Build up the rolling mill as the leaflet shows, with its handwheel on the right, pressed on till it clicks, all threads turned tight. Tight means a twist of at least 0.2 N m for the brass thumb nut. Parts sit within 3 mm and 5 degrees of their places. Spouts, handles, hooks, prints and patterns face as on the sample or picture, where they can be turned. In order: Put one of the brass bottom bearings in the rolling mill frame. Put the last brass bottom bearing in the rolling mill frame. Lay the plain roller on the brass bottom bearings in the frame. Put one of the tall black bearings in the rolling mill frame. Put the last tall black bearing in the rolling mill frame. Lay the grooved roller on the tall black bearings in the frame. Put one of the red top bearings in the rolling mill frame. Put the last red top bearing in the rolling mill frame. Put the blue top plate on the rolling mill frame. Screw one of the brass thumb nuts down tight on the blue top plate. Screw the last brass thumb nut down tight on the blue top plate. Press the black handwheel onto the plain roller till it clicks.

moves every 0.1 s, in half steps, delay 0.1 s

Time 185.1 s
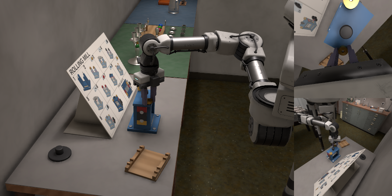C530 R505664532500600499585500552029e595611544

R498500499500616500500e498496499
R498500499500614500500e496508503
R498500499500614500500
R498500499500608500500e501484494
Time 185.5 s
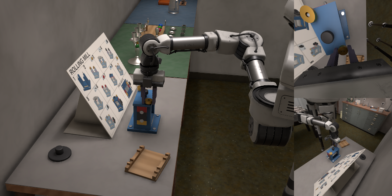C530 R505664532500600499596500472029e595610544

R499500502500574500500
R499500502500538500500
R499500502500516500500
hold
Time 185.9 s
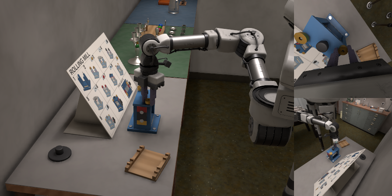C530 R505664532500600499574499433028e595607543

hold
R500500500500500500510
R500500500500500500507
hold
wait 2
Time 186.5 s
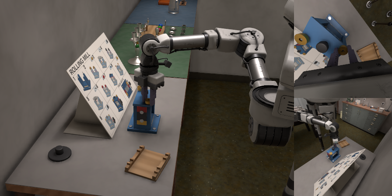C530 R505664532500600499573499432033e595607542

hold
R498500499500492500500
R500500500500454500500
R500500500500412500500
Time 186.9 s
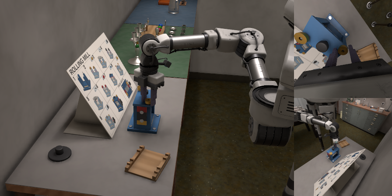C530 R505664532500600499575499434035e595607543

R500500500500392500500
R500500500499388502500
R500500500499388502500e493540512
R500500500500388500500
